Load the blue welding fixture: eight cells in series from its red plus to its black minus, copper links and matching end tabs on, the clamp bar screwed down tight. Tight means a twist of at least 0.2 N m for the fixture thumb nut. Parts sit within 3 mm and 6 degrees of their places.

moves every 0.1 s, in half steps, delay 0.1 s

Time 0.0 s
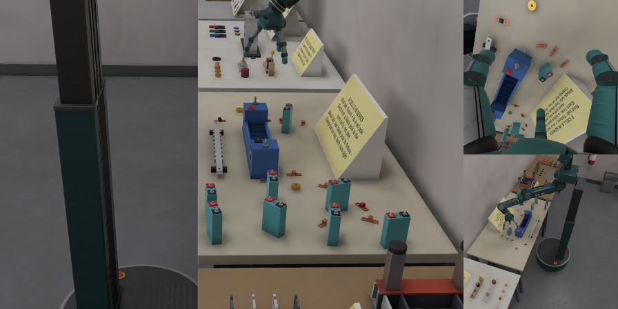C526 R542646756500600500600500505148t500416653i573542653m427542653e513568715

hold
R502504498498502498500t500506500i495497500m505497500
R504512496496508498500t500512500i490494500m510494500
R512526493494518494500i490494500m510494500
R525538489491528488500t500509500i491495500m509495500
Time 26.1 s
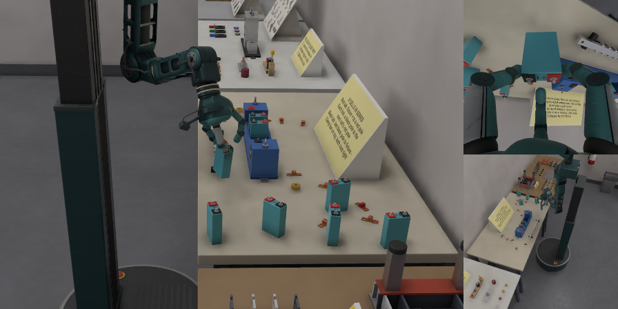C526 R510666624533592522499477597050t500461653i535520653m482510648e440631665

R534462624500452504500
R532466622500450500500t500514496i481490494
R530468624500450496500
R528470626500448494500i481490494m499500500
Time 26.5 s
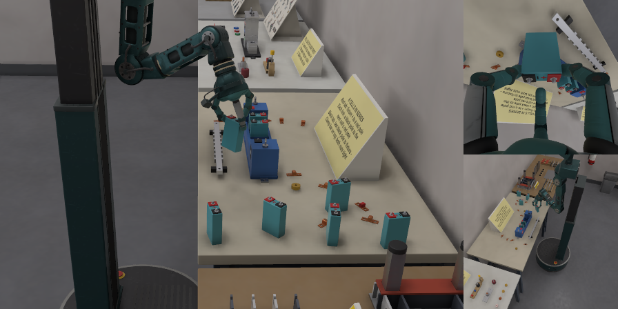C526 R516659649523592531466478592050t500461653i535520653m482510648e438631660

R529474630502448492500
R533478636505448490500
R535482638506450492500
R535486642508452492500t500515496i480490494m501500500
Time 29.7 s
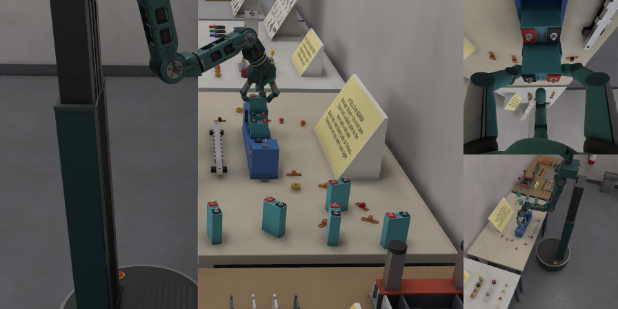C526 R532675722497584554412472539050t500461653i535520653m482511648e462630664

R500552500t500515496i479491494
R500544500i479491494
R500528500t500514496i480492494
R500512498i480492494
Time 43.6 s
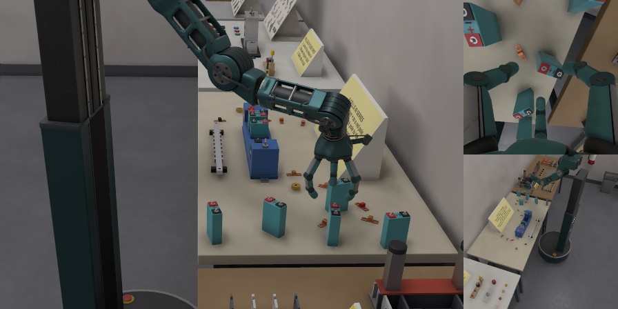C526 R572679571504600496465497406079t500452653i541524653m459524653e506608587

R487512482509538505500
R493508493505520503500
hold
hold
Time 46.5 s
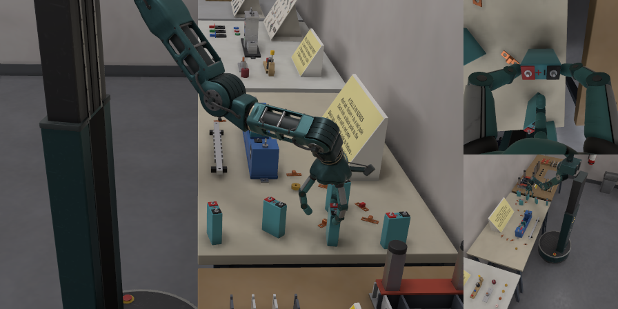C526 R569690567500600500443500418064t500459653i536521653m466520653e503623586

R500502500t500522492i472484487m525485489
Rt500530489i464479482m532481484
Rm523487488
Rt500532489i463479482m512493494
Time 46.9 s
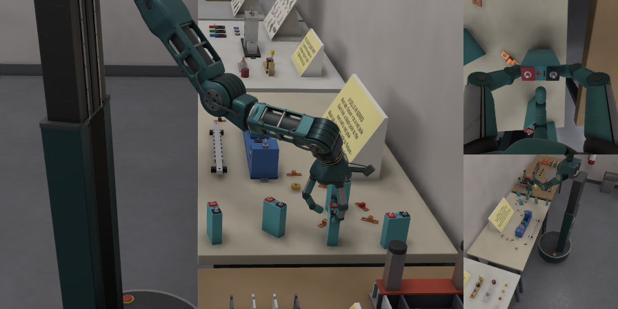C526 R569690567500600500443500418039t500461652i534519652m495503639e503623586

Rt500529490i466480484m500500503
Rt500526492i469482487m494504506
Rt500522493i472484489m491505507
Rt500519495i475486492m491505506
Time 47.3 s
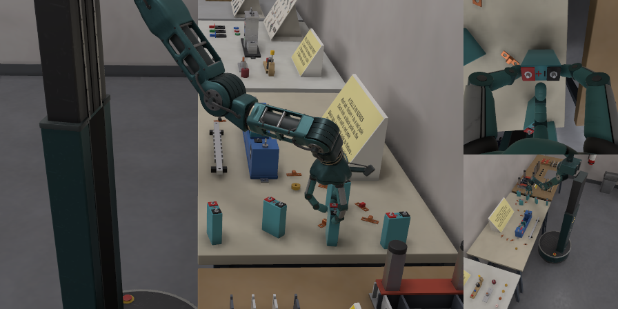C526 R569690567500600500443500418042t500461652i534520652m491505644e503623586

R500496500t500517496i479488493m491505504
R500484500t500516497i480488494
R500468500500498500500t500516496m495503501
R511456508498486500500
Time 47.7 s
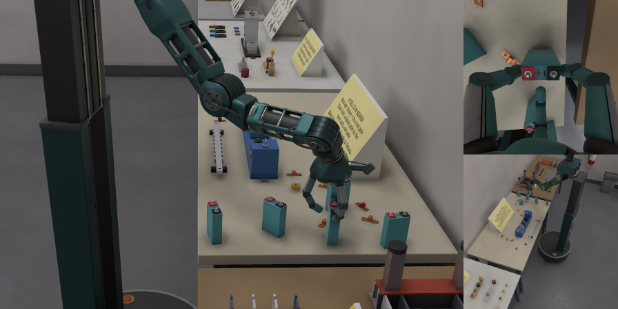C526 R569687567500600500443500418048t500461653i535520652m484509647e503623586

R523450519496468501500i480489494
R541452534492444497500i479488494m501500500
R555454546487424496500t500518495i478487493m502499499
R560458554485414492500i477487492m503498499
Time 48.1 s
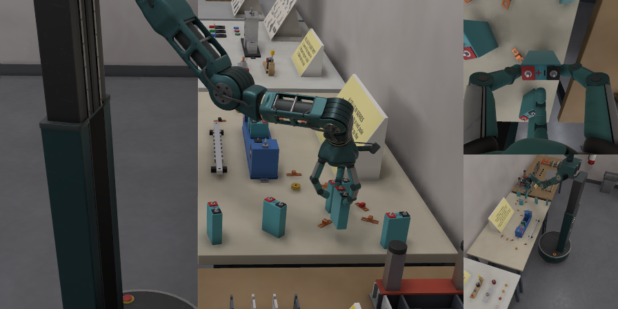C526 R577678573503600494477495403049t500461653i534520653m483510647e512615588

R561460556484410490500i478487492m502499499
R555468557484408486500t500517495i479488493m500500501
R553468555482408485500
R547474556482410485500t500515496i481489494m497502501
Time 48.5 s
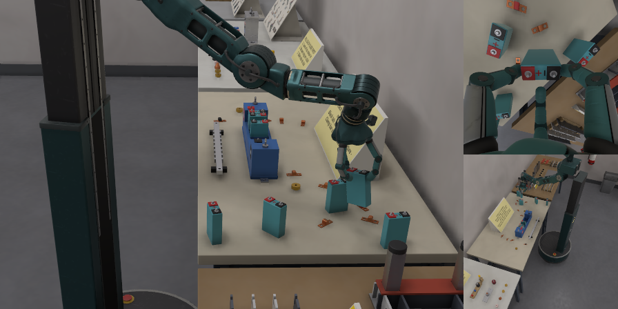C526 R589671585518598488541482411048t500461653i534520653m484509647e524604595

R543476558482410485500
R535482560482410488500i482489494
R529484558482408490500
R519488560483408494500t500517495i479488493m501499499
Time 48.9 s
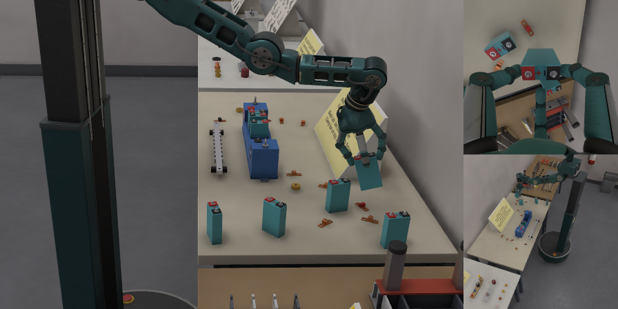C526 R598667597533594493584467457050t500461653i534520653m482510648e529600604

R509492561484408498500t500518495i478487492m503498499
R499494563484408502500
R493494564485408506500
R485496565483408511500
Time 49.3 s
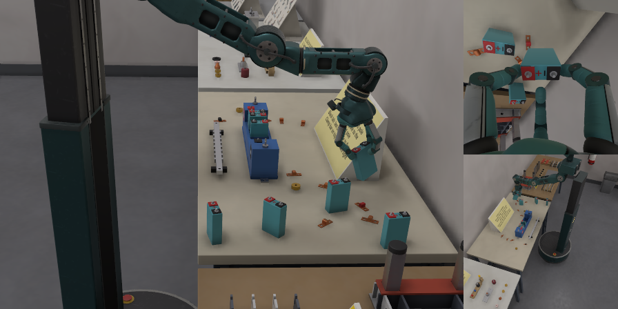C526 R598666610533594505591467523048t500461653i534520653m485509647e530599614

R479496564482408513500t500517495i479488493m499501500
R471496565482410515500t500516496i480489494m498501501
R465496568480410517500t500515496i481489494m497502501
R460494571481410519500
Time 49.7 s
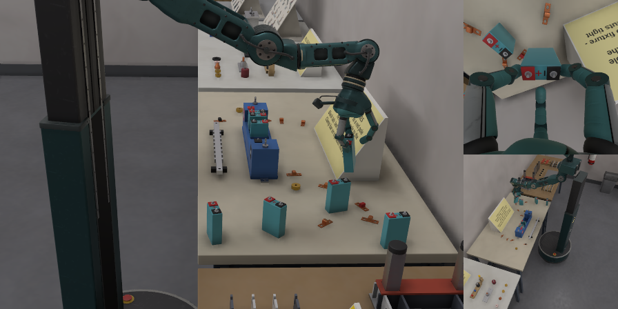C526 R592666626515598508553485584049t500461653i535520653m483510647e527603625

R450494574481410519500
R441490579482410517500t500516495i480488493m501500500
R429488583486410512500t500517495i478488492m502499499
R421482580489416508500t500518495m503498499
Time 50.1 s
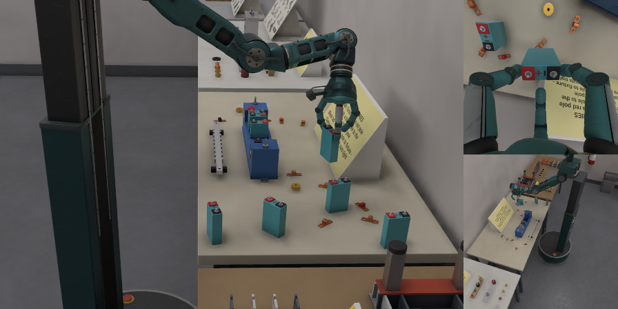C526 R578664642502600501491499600049t500461653i535520653m483510647e517614636

R413480580491420505500i478487492
R404476577494424503500m501499500
R396474578498426500500t500517495i479488493m499500500
R390474575500428500500t500516496m498501501
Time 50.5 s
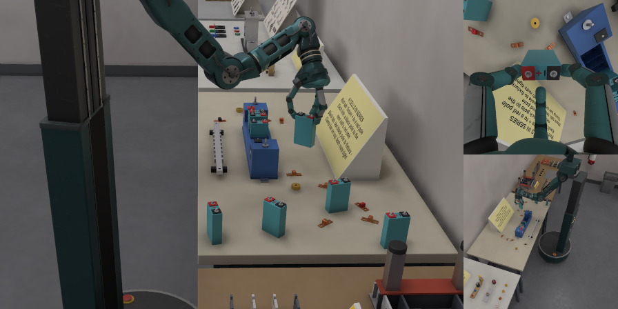C526 R561660657501600498446503584048t500461653i535520653m485509647e498628642

R387478573502430500500t500515496i480489494
R394488564502440502500i481489494m498501501
R409500552503452504500
R438514533503468506500
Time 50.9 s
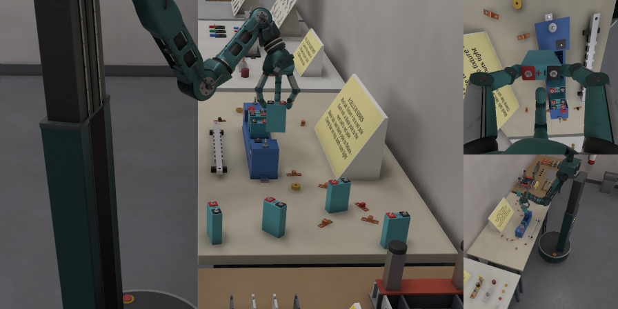C526 R539657670502600499415502553049t500461653i535520653m483510648e482636642

R466524517503482504500
R489520506500494502500t500516496i480489494m501500500
R498506502
Ri479488493
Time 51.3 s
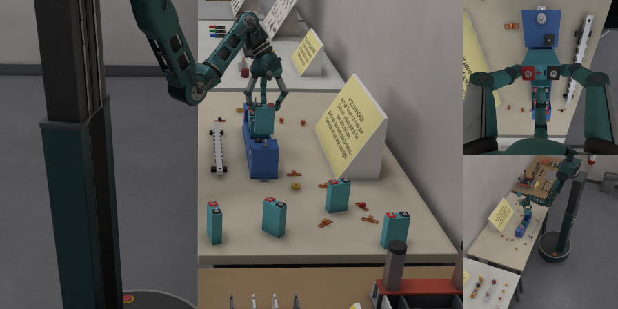C526 R534661672500600500411501546049t500461653i535520653m483510648e478637640

hold
R500500500t500515496i480489494m499500500
R500504498500500502500
R500514498
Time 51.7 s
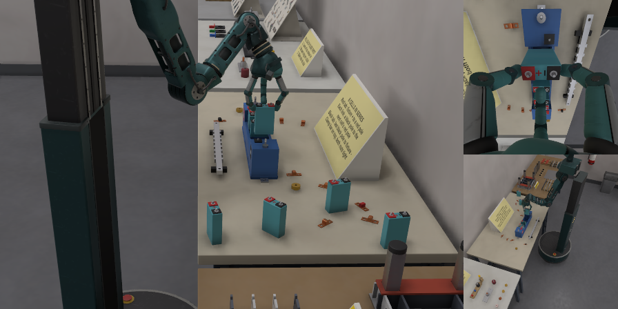C526 R534662672500600500411500546049t500461653i535520653m483510648e478637640

R500532498
R498548500
R498554500
R498554500
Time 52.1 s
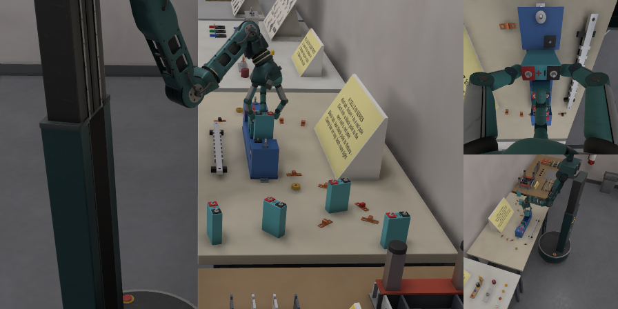C526 R534671672499600500411499546050t500461653i535520653m482510648e476639638

R500548500t500516496i479489493m501500500
R500544498
R500544498
R500544500
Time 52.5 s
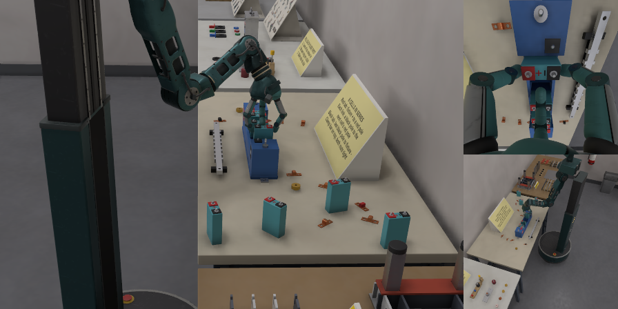C526 R534681672499600500411499546049t500461653i535520653m483510648e474640635

R498536500
R498524500t500515496i480489494m499500500
hold
R500500500
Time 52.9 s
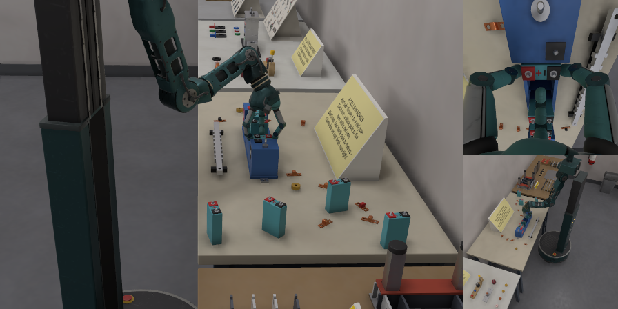C526 R534687672499600500411500546049t500461653i535520653m483510648e473640634

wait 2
R500502500t500508498i490494497
Rt500499500i499500500
Ri501500500m499500500
Rt500499500i501501500m498501500
Rt500498500i501501500m497502500
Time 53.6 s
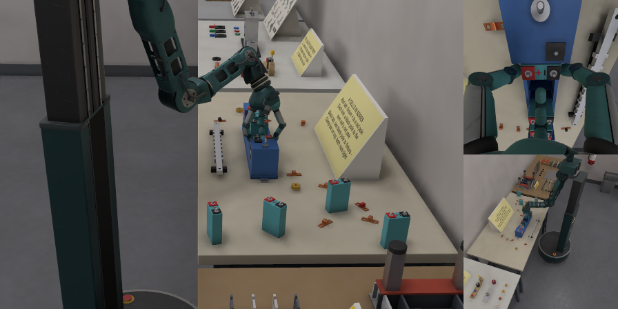C526 R534687672500600500411500546053t500459653i537521653m482510648e473640634

R500496500t500498500i502501500
R500480498t500493500i505503500m488507503
R500462498t500495500m484509504
R500450488502502498500t500498500i502501500m485509504
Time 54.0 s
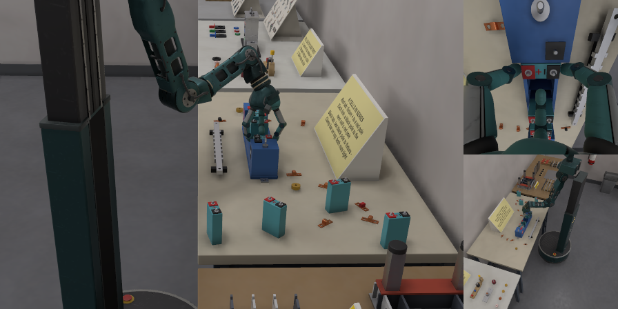C526 R534684672500600500411500546063t500454653i539523653m475514649e473640635

R500448472503504495500m489506502
R499454436507510491500t500499500i501501500m492505501
R493460400510514486500
R486472377512520488500m496502500
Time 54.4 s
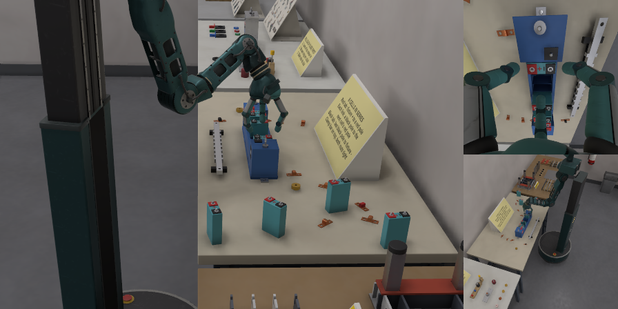C526 R534674663505600504414502550076t500453653i541524653m461522652e468643628

R479482368513526490500
R474492366511532494500
R471498369510536497500
R469504373510540499500
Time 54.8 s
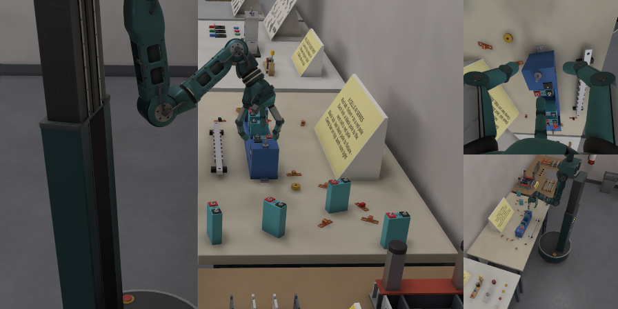C526 R530670636513599512425502566079t500452653i542524653m459524652e454645616

R468508379508542499500
R469508385508542499500
R468508392508542499500
R469510397508544499500
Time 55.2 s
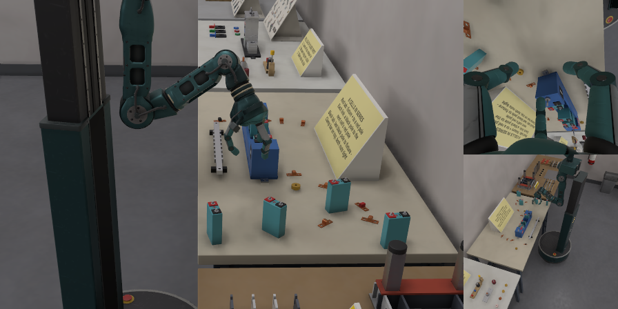C526 R523671611518597515448496585079t500452653i542524653m459524652e444644616

R468512404508544499500
R468512406508544497500
R466514406508544497500
R462516407508544497500
